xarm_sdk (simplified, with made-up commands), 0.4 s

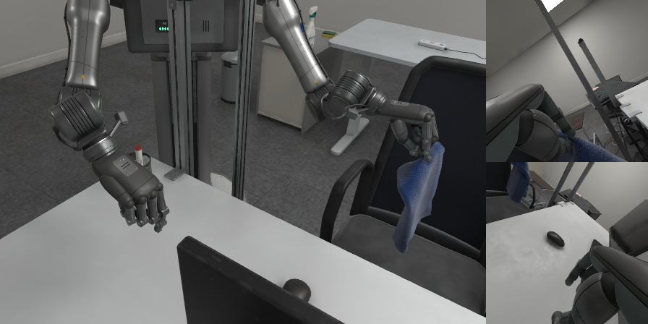R 799 -129 903, 1 1 -100, 62 79 2, 31, tips 18 22 148, 17 90 149, 8 52 88, -12 48 79, -25 46 71. L 729 542 969, 44 41 -80, -45 -67 -59, 0, tips 7 -43 147, 22 -58 149, 8 -53 75, -12 -51 67, -26 -49 60. Camera 1438 -70 1482, -81 18 -56, 18 98 5
right.set_servo_cartesian([798.7, -129.0, 903.4, 179.1, -0.1, 141.8])
right.set_gripper_position(232)
right.move_thumb(17.7, 21.8, 148.3)
right.move_index(17.4, 89.6, 149.2)
right.move_middle(7.6, 51.9, 88.1)
right.move_ring(-11.7, 48.0, 78.6)
right.move_little(-25.2, 46.3, 71.0)
left.set_servo_cartesian([729.3, 542.3, 968.6, -143.8, -6.3, -38.6])
left.set_gripper_position(0)
left.move_thumb(7.2, -43.1, 147.4)
left.move_index(21.5, -57.8, 148.5)
left.move_middle(7.6, -53.4, 74.8)
left.move_ring(-11.9, -51.4, 66.6)
left.move_little(-26.1, -49.4, 60.4)

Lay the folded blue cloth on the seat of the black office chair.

right.set_servo_cartesian([798.6, -129.0, 903.4, 179.1, -0.1, 141.8])
right.move_index(17.2, 89.6, 149.2)
right.move_middle(7.5, 52.6, 87.7)
right.move_ring(-11.8, 47.9, 78.3)
right.move_little(-25.0, 46.5, 70.3)
left.set_servo_cartesian([754.6, 568.6, 949.8, -143.8, -6.3, -38.5])
left.move_thumb(18.7, -59.6, 143.4)
left.move_index(22.3, -45.1, 143.8)
left.move_middle(7.6, -53.9, 75.1)
left.move_ring(-12.6, -51.4, 66.9)
left.move_little(-25.2, -48.5, 60.9)
